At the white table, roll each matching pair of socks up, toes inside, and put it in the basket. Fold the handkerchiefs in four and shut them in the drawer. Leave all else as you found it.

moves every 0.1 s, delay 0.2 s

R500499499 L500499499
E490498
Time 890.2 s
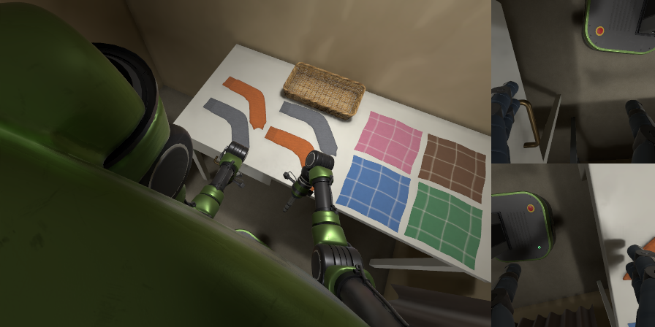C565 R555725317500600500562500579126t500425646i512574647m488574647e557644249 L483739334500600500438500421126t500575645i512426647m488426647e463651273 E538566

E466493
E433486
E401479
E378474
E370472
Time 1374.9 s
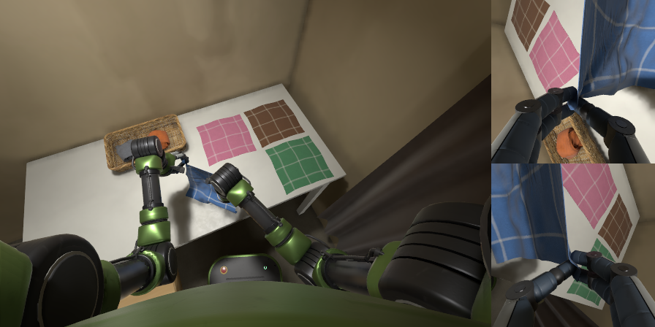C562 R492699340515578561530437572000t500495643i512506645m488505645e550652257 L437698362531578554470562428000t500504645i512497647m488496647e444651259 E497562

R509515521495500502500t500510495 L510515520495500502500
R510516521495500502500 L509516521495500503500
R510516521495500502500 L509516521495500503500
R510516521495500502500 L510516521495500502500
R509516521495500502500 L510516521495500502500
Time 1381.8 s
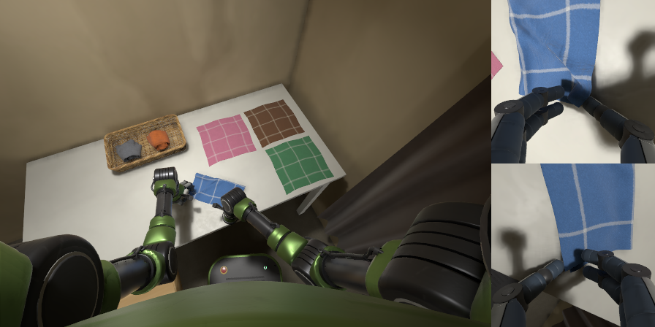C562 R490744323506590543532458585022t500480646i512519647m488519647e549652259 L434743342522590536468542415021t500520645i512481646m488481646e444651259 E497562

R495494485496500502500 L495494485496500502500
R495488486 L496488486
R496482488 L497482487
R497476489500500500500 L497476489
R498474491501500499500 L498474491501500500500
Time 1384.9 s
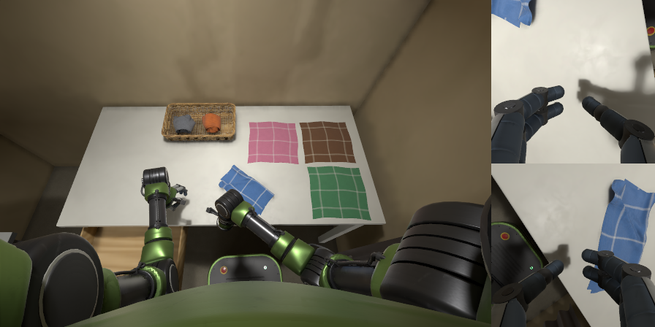C562 R486730313505592538533463587022t500480646i512519647m488519647e554652254 L430730332521592532467537413022t500520645i512481646m488481646e446652249 E497562

R515499515497517504500 L519499502501516504500
R516498517497519504500 L521499502501518505500
R517498517497520504500t500497500i500503500m500503500 L522499503501519505500t500503500i500497500m500497500
R517498518497520504500 L522498504501519505500
R517499518497520504500t500498500 L522498504501520505500
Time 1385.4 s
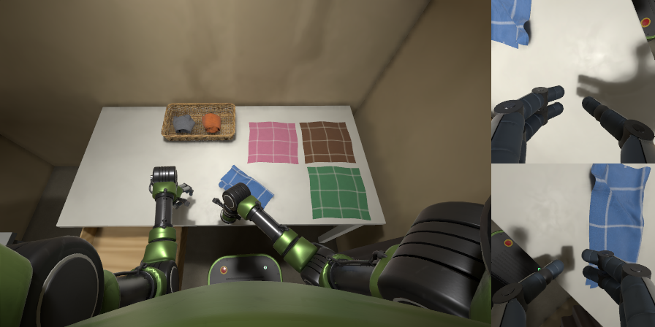C562 R491730319508594533552468579022t500480646i512519647m488519647e554652254 L437730333523593528449536422022t500520645i512481646m488481646e446652248 E497562

R517499518497520504500i500501500 L522498504501520505500
R517499518497520504500 L522499503501519505500
R517498518497520504500 L522499503501519505500
R517498518497520503500t500498500i500502500m500502500 L523499503502519505500t500502500i500498500m500498500
R517498518497520503500 L523498503502519505500
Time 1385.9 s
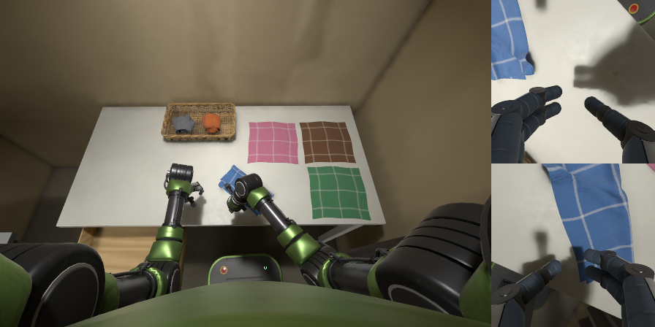C562 R499729327511596525576476560027t500477646i512522647m488522647e554652255 L446729335523595522425531442027t500523645i512478646m488478646e447652249 E497562

R518499518497520504500 L522499503501519505500
R518499517497520504500 L522499503501519505500
R517499518498520504500 L522499504501520505500
R515499518498520504500 L523499504501520505500
R512500518497520504500t500497500i500503500m500503500 L524499504501519504500t500503500i500498500m500497500
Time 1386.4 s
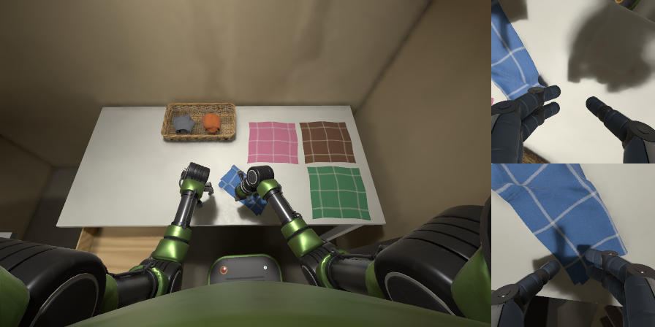C562 R506729335512598515593484534031t500475646i512523647m488523647e554652257 L456729337521596517409525468031t500525645i512476646m488476646e447652250 E497562

R508501517497520503500 L525501503501519504500
R504502516497520503500 L525502504501519505500i500498500m500498500
R502503515497520504500 L526503504501519505500
R500503515497520504500 L527504504502519505500
R500504515497520504500 L528504504501519504500
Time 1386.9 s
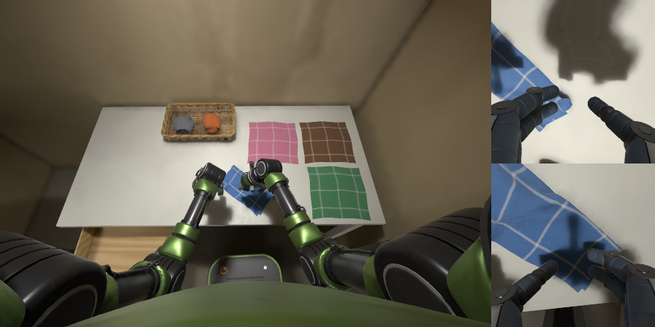C562 R511730343510599507599490504036t500473646i512526647m488526647e553652261 L467730339518598513402518498036t500527645i512475646m488474646e449652252 E497562

R500504515497519504500t500498500i500502500m500502500 L528504504501520504500t500502500i500497500m500497500
R500504515497519504500 L527504504501520505500
R500504515497520504500i500502500m500502500 L527504504501519505500
R499503516498520504500 L527504504502519505500m500499500
R500504515498520504500 L527504504501519504500
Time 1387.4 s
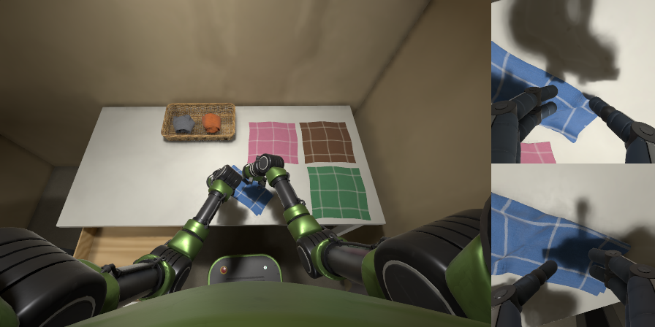C562 R511732350504600499596496474039t500471646i512528647m488527647e551651267 L479732341514599509405511528039t500529645i512472646m488472646e452652256 E497562

R499504515497520504500 L527503504501519504500
R500503514497519503500t500497500i500503500m500503500 L526503503501518504500t500503500i500498500m500498500
R500503512498516503500 L523503503501516504500
R500502510499513502500i500502500m500502500 L518503502501513503500
R499501506499509502500 L511501501501509502500
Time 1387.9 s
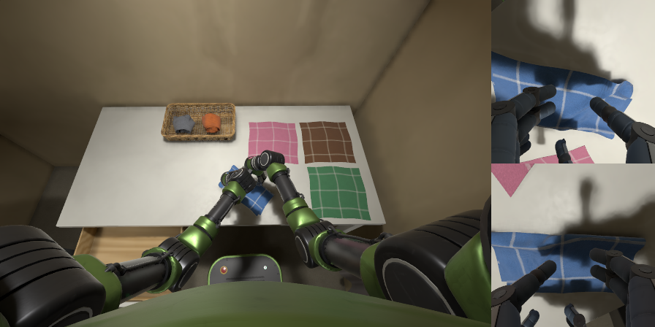C562 R511734357497600494584499445041t500470646i512529647m488529647e550650273 L491734343509599507416503555042t500530645i512471646m488471646e456651260 E497562

R499500502499505501500 L506500500
L502500499
hold
hold
hold
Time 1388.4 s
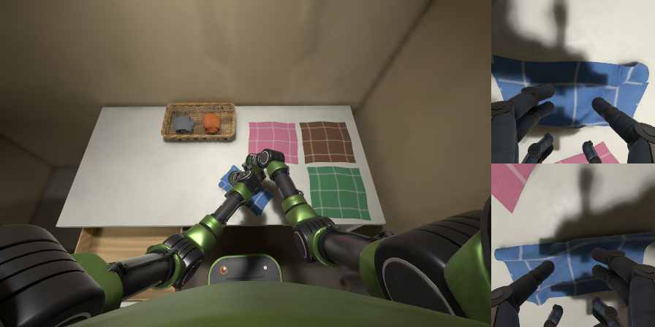C562 R510734360494600493576500435046t500468646i512531647m488531647e550649275 L496735344506600507424500565045t500532645i512470646m488469646e459650262 E497562

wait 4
R499500499
R499501499 L500501499
R499504499500500499500 L500504499
R498507498 L500508500499500500500
R497512497500500498500 L500511500498500499500
R497514496500500498500 L500514500498500499500
R497516496500500498500 L500515500498500499500
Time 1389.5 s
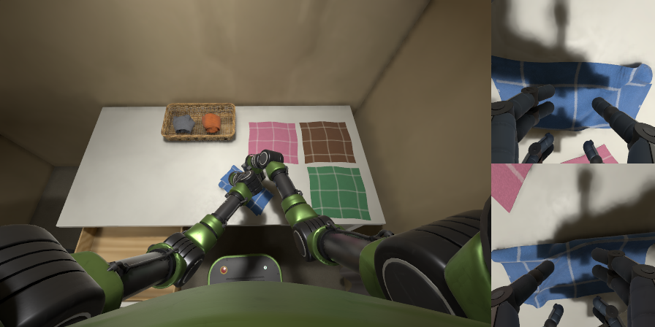C562 R510736360495600493576499435046t500468646i512531647m488531647e549649275 L496737344506600507424501565045t500532645i512470646m488469646e459650263 E497562

R498515496500500498500 L500515499
R498513497 L499513499
R499510498 L500511499
R500509498 L500509499
R500508499 L500508499
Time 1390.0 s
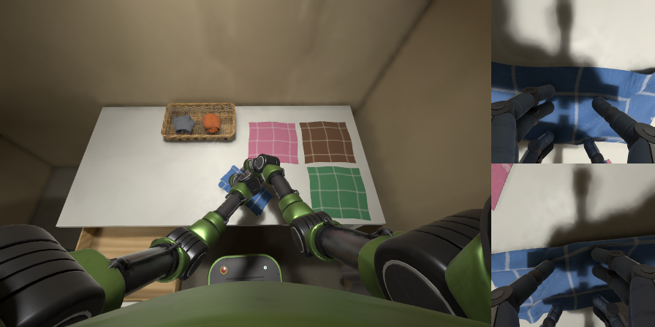C562 R509743359498600492576497435046t500468646i512531647m488531647e548648278 L496743344507600504424503565045t500532645i512470646m488469646e461649266 E497562

R500506499 L500506499
R500505499 L500505499
R500503499
L500503499
Rt500499500 L500503500499500499500t500500501
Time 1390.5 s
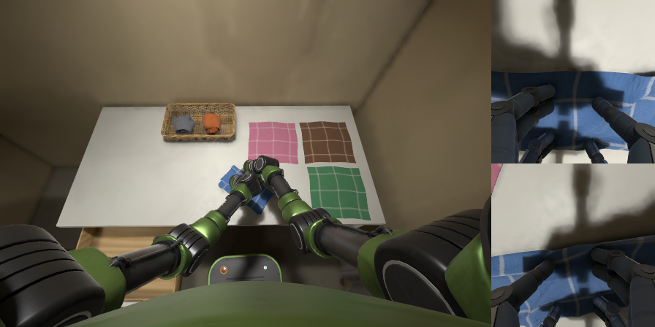C562 R509746359497600493576497435045t500469645i512531647m488531647e547647280 L497746344507600505424502565045t500532645i512469646m488469646e463648268 E497562

hold
Li500499501
hold
L500503498
Rt500498501
Lt500501501
Rt500499501m500499500 Li500501500
R500502499499500499500t500506499i500495499m500495499 Lt500494499i500505499m500505499
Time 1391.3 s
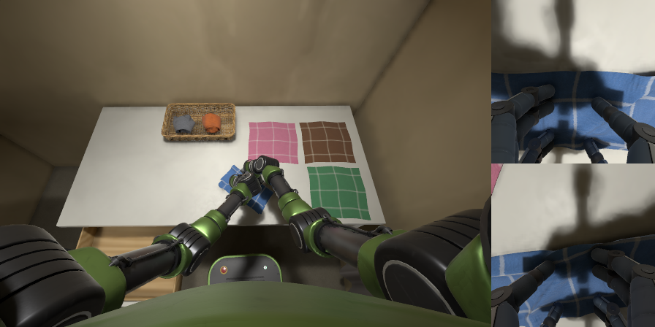C562 R509746360497600493576498435045t500469645i512531647m488531647e547647281 L497746345507600505424503565045t500531645i512469647m488469646e463648269 E497562

Rt500512497i500490498m500490498 Lt500487497i500510498m500509498
Rt500517495i500486497m500487497 Lt500482495i500513497m500513497
R501502498t500515496i500488497m500488497 Lt500485496i500512498m500512498
R501501498499500499500t500511497i500490498m500490498 L499501499499500499500t500489497i500510498m500510498
Rt500507499i500492499m500493499 Lt500493499i500508499m500508499
Rm500495500 L499500499t500496500
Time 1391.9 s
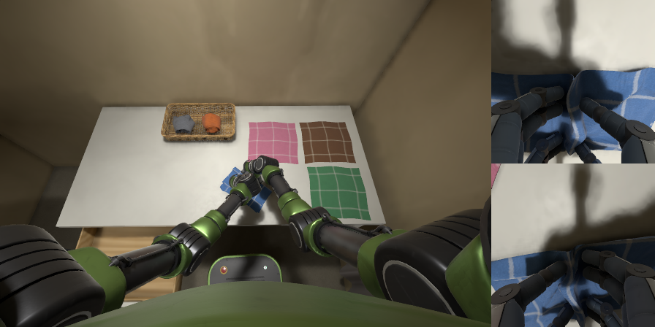C562 R509747359498600492576496435015t500485641i512518644m488517644e547647281 L497747344508600504424504565015t500514641i512482644m488482644e463648269 E497562

R499499499t500502501 Li500504500m500503500
R499499499499500500500i500498501 L500500499499501499500t500501502i500502501m500501501
R500499499499500499500i500498501m500498501 Lt500500501i500502501m500501501
R500500499
Rt500503500i500496500m500497500 L500500499500500499500t500497500i500503500m500503500
